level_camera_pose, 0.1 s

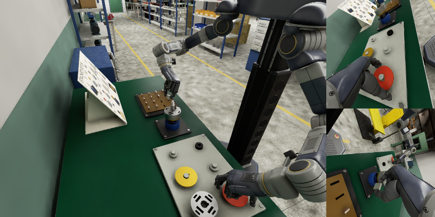R 26 442 749, -27 91 -31, 76 0 -65, 10, tips 15 28 124, 15 63 125, 7 44 67, -10 41 60, -22 41 54. L 232 545 287, 0 100 0, 81 0 -59, 92, tips 15 7 125, 24 -100 126, 6 -100 125, -10 -40 66, -22 -39 60. Base. Camera 564, -1 58 82, 100 1 0
R506611437473591469576500435010t500500500i500500500m500500500r500500500l500500500 L558636322500600500581500441092t500500500i500500500m500500500r500500500l500500500 B500500500

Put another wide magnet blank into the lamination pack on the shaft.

R510608426478591466585500447000t501506499i501494498 L558636322500600500581500441091i500501500m500499500l501500499
